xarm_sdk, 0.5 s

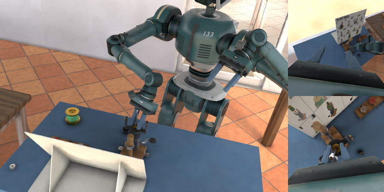R 517 7 161, 40 -2 -92, -4 -100 0, 26. L 398 267 435, 69 -18 -70, -25 -97 -1, 68. Base. Camera 1300 605 970, -67 -49 -56, -63 77 9
right.set_servo_cartesian([516.7, 7.0, 161.3, 179.7, -23.4, -2.3])
right.set_gripper_position(198)
left.set_servo_cartesian([398.2, 267.0, 435.3, -179.5, -45.6, -14.9])
left.set_gripper_position(528)
base.move(0.0, 0.0, 0.0)

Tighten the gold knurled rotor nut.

right.set_servo_cartesian([516.8, 6.9, 160.1, 179.3, -23.5, -68.3])
right.set_gripper_position(0)
left.set_servo_cartesian([398.5, 267.0, 435.2, -179.6, -45.7, -14.9])
base.move(0.1, -0.1, 0.0)
